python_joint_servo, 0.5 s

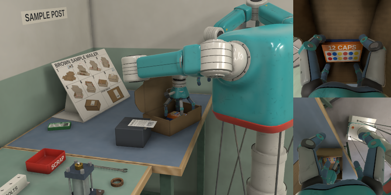R joints 104 47 -94 120 -80 68 127, 355 -109 154, 1 1 -100, -79 61 0, 101, tips 0 -57 123, 58 0 123, 0 57 123, -57 0 123. L joints 76 30 -79 99 -102 82 137, 402 57 38, 0 0 -100, 61 79 0, 104, tips 0 59 123, 58 0 123, 0 -58 123, -58 0 123. Torso joints 478. Base. Camera -566 1063 554, 73 -62 -30, -66 -75 -4
right.servo_j([1.810, 0.826, -1.647, 2.097, -1.389, 1.195, 2.221])
right.gripper.move(0.101)
right.move_thumb(0.000, -0.057, 0.123)
right.move_index(0.058, 0.000, 0.123)
right.move_middle(0.000, 0.057, 0.123)
right.move_ring(-0.057, 0.000, 0.123)
left.servo_j([1.318, 0.515, -1.384, 1.729, -1.786, 1.438, 2.392])
left.gripper.move(0.104)
left.move_thumb(0.000, 0.059, 0.123)
left.move_index(0.058, 0.000, 0.123)
left.move_middle(0.000, -0.058, 0.123)
left.move_ring(-0.058, 0.000, 0.123)
torso.move(0.478)
base.move(0.000, 0.000, 0.000)

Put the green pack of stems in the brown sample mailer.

right.servo_j([1.810, 0.828, -1.648, 2.098, -1.389, 1.195, 2.221])
right.gripper.move(0.102)
right.move_index(0.057, 0.000, 0.123)
left.servo_j([1.337, 0.896, -1.250, 2.073, -1.637, 1.526, 2.326])
left.gripper.move(0.105)
left.move_thumb(0.000, 0.060, 0.123)
left.move_index(0.059, 0.000, 0.123)
left.move_middle(0.000, -0.059, 0.123)
